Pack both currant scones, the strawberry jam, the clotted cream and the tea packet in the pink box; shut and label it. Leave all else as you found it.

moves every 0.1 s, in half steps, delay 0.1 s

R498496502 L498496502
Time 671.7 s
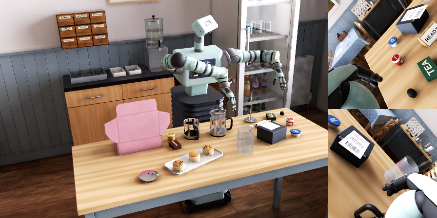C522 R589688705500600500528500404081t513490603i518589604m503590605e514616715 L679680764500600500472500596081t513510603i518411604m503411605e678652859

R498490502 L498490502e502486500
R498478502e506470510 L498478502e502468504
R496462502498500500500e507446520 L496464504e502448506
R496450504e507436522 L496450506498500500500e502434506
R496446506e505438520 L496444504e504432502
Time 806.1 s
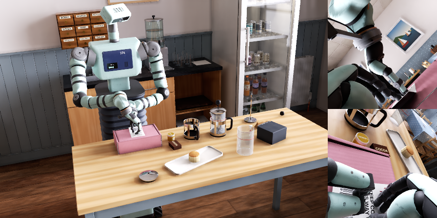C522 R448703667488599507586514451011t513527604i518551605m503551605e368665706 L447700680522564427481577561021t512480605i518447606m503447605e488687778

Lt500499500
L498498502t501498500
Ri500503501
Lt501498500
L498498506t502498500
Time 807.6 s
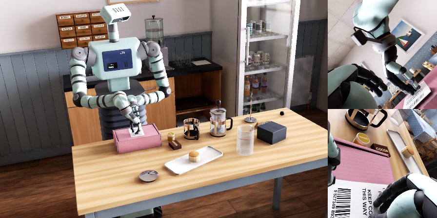C522 R448703667488599507586514451011t513527604i518550605m503551605e368665706 L452694695522564427481577562040t513487604i518434605m503435605e495687791

R495486518 L575452530
R495486520 L571454523
R497502512i500498500m500499500 L561460521
R498512506i500494500 L541470516
Ri500494499 L516486509
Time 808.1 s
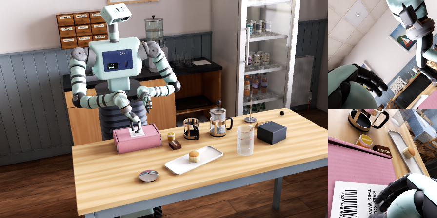C522 R448703670488599507586514451014t513527604i518555606m503552606e366666707 L469683702522564427481576562041t512487604i518434605m503435605e509681800

R493498512 L502496502
R489484527i500497499
R488480537i500499500
R488492541
R490506534i500501500
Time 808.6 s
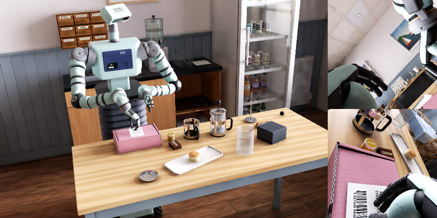C522 R445701677488599507586514451012t513527604i518551605m503552606e363668709 L470683702522564427481577561041t512487604i518434605m503435605e509681800

R495514516
R498516504
hold
hold
Rm500501500
Ri500501501
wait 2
R494470502t500494500i500508501m500506500
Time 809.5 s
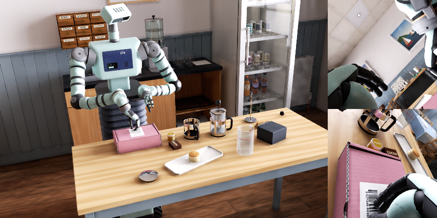C522 R445703679488599507586514451012t513527604i518551605m503552605e362670710 L470683702522564427481577561041t512487604i518434605m503435605e509681800

R484440501t500489500i500516500m500511500
R458432504498500498500t500487500m500513500 L498496502
R430438509496500494500i500508499e438498501
R413444510496500492500i500502500e424500508
R407448510496500494500e418492508
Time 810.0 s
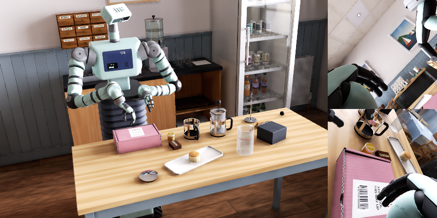C522 R434689680491599505586510451039t512514605i518566605m503565605e349668709 L470683702522564427481577561041t512487604i518434605m503435605e509681800

R408450508498500494500e415484510
R410448508498500494500e415478514
R410448508498500496500e415474518
R411450510498500496500e417472522
R419456510496500496500e423472524
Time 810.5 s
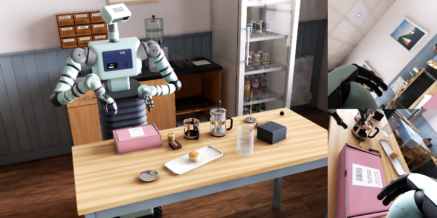C522 R409675682497600502587503450040t512513605i518566605m503566605e326662714 L470683702522564427481577561041t512487604i518434605m503435605e509681800

R432462507496500496500e437476523
R460476504 Le506498494
hold
hold
hold
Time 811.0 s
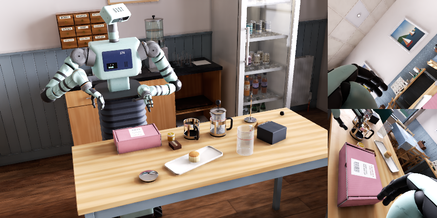C522 R397669683500600500587500450040t512513605i518566605m503566605e317659717 L469683702522564427481577561041t512487604i518434605m503435605e510681799

hold
hold
hold
hold
hold
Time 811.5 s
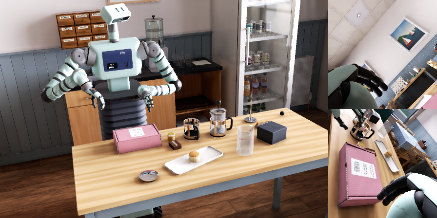C522 R398669683500600500587500450040t512513605i518566605m503566605e317659717 L469683702522564427481577561041t512487604i518434605m503435605e510681799

hold
hold
hold
hold
hold
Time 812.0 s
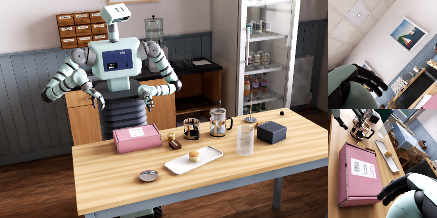C522 R398669683500600500587500450040t512513605i518566605m503566605e317659717 L470683702522564427481577561041t512487604i518434605m503435605e510681799

done
